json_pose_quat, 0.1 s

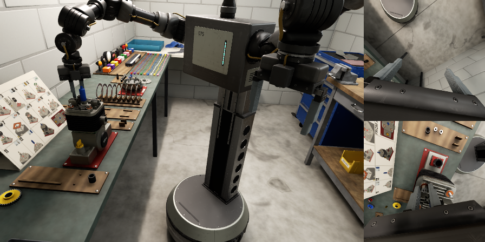R 629 -245 1066, 0 0 -100, -97 24 0, 21. L 440 486 1226, 0 0 -100, 0 100 0, 110. Base. Camera 878 670 1442, -58 -65 -49, -76 65 5
{"right": {"position": [0.629, -0.245, 1.066], "rotation": [0.001, -0.617, 0.787, -0.002], "gripper": 0.021}, "left": {"position": [0.440, 0.486, 1.226], "rotation": [0.000, 0.000, 1.000, 0.000], "gripper": 0.110}, "base": [0.000, 0.000, 0.000]}

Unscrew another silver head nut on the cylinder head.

{"right": {"position": [0.628, -0.246, 1.066], "rotation": [0.001, -0.368, 0.930, 0.003]}}
